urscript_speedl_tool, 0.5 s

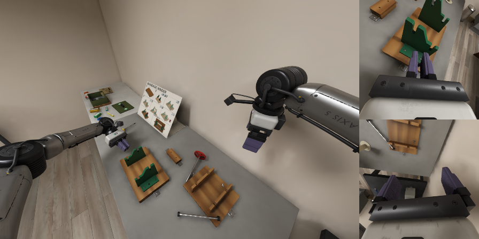R 235 275 278, 0 100 1, 50 -1 87, 94. L -296 516 433, 72 48 -50, -50 -13 -85, 10. Base. Head 29 37. Camera 609, 0 60 80, 100 0 0

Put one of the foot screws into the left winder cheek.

speedl(in_tool([0.000, 0.000, 0.000, 0.00, 0.00, 0.00]), a=5) # right
rq_move(0) # right
speedl(in_tool([-0.009, -0.007, 0.068, -0.05, 0.41, 0.27]), a=5) # left
rq_move(232) # left
set_base([0.000, 0.000, 0.000])
set_head([0.00, 0.00])
